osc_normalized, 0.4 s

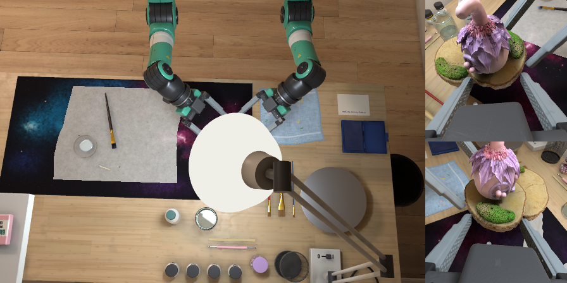R 545 -40 121, 41 64 -65, 84 -54 0, 79. L 545 47 121, 40 -65 -65, -85 -52 0, 78. Base. Camera 864 -67 1203, -25 1 -97, 2 100 1

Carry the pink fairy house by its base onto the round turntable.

[0.000, 0.000, 0.000, 0.000, 0.000, 0.000, -0.92, 0.000, 0.000, 0.000, 0.000, 0.000, 0.000, -0.90, 0.199, 0.749, -0.038]
